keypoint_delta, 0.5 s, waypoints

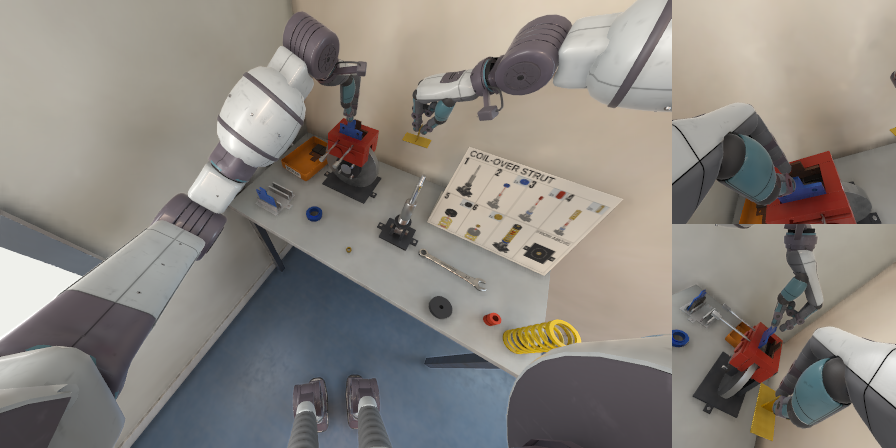R 231 367 547, 4 96 27, -78 -14 61, 0, tips 22 48 153, 25 66 156, 9 55 83. L 45 382 635, 15 99 7, -33 12 -94, 0, tips 21 -46 154, 24 -70 156, 9 -54 93. Base. Camera 716, 0 84 54, 100 0 0

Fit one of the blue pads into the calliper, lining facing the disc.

R500500500t502506499i501495499m500500500 L500514500t504467487i506532486m500501495 B500500500
